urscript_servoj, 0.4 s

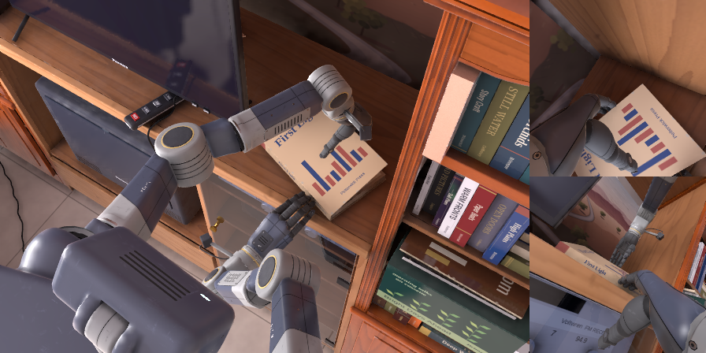R joints -40 62 -144 44 -154 99 -30, 521 85 974, 83 -14 -53, 51 -17 84, 96, tips 15 -12 123, 21 106 124, 4 107 125, -12 107 122, -28 104 102. L joints 0 81 -71 28 68 -71 3, 679 45 1095, -26 12 -96, -88 38 29, 96, tips 15 12 123, 22 -99 126, 4 -106 125, -12 -107 122, -28 -103 103. Torso joints 748. Camera -23 -245 2303, 39 29 -87, 55 -84 -3
servoj([-0.6997, 1.0811, -2.5083, 0.7608, -2.6955, 1.7360, -0.5182]) # right
rq_move(0) # right
set_thumb([0.015, -0.012, 0.123]) # right
set_index([0.021, 0.106, 0.124]) # right
set_middle([0.004, 0.107, 0.125]) # right
set_ring([-0.012, 0.107, 0.122]) # right
set_little([-0.028, 0.104, 0.102]) # right
servoj([-0.0048, 1.4196, -1.2442, 0.4843, 1.1877, -1.2309, 0.0587]) # left
rq_move(0) # left
set_thumb([0.015, 0.012, 0.123]) # left
set_index([0.022, -0.099, 0.126]) # left
set_middle([0.004, -0.106, 0.125]) # left
set_ring([-0.012, -0.107, 0.122]) # left
set_little([-0.028, -0.103, 0.103]) # left
set_torso([0.748])

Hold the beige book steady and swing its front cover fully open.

servoj([-0.6902, 1.0885, -2.5090, 0.7688, -2.6959, 1.7259, -0.5183]) # right
set_middle([0.004, 0.111, 0.125]) # right
servoj([0.0782, 1.4890, -1.2566, 0.6475, 1.2337, -1.3927, 0.1128]) # left
set_thumb([0.015, 0.013, 0.123]) # left
set_index([0.021, -0.094, 0.127]) # left
set_little([-0.028, -0.105, 0.102]) # left
